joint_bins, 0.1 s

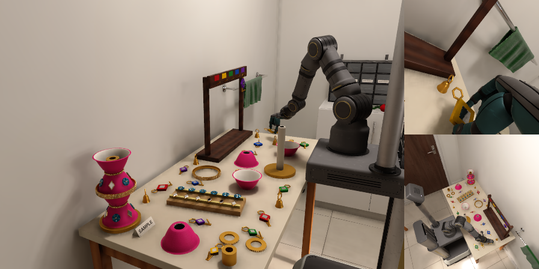R joints 32 31 -12 123 -21 -24 28, 429 -301 55, 23 -6 -97, 71 -67 21, 21, tips 12 13 105, 13 55 106, 5 37 58. Torso joints 525. Base. Camera 18 1214 537, 46 -83 -31, -88 -47 -3

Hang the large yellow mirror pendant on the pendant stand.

119 122 131 136 146 112 125 18 128 128 128 128 128 128 128 128 128 128 128 128 128
